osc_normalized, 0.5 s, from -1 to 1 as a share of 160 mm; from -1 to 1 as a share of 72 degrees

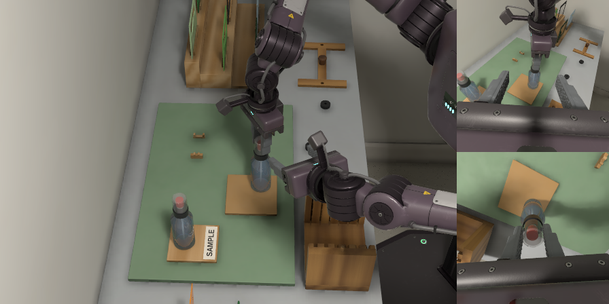R 474 -244 164, 1 0 -100, -1 -100 0, 30. L 502 -68 299, -7 -90 -42, -100 8 0, 72. Base. Camera 1019 709 1300, -30 -62 -73, -89 46 -3

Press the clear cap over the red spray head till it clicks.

[-0.003, 0.003, -0.064, 0.000, 0.000, 0.000, 0.98, -0.002, 0.002, 0.001, 0.000, 0.000, 0.000, -0.30, 0.000, 0.000, 0.000]
